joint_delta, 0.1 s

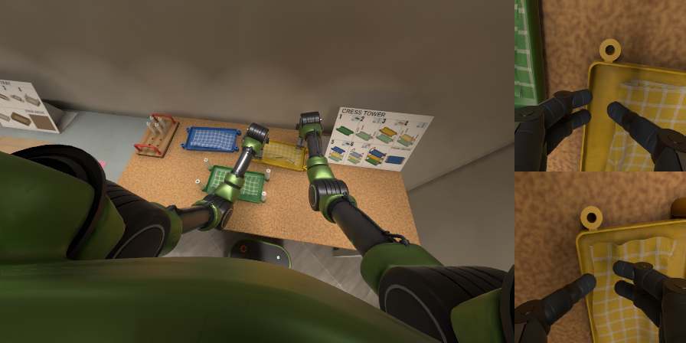R joints -13 36 56 -10 -58 -162, 715 -88 65, -8 0 -100, -100 3 8, 17, tips 0 -13 143, 12 21 145, -12 22 146. L joints -13 15 90 -8 -70 -166, 596 116 67, -8 0 -100, 100 1 -8, 15, tips 0 16 144, 12 -16 146, -12 -16 146. Torso joints 709. Base. Camera 97 15 845, 45 10 -89, 22 -97 0

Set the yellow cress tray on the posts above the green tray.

R504543416501526498493t500499500i500495500m500495500 L504494500516490492505t500503501i500498501m500498501 B500500500
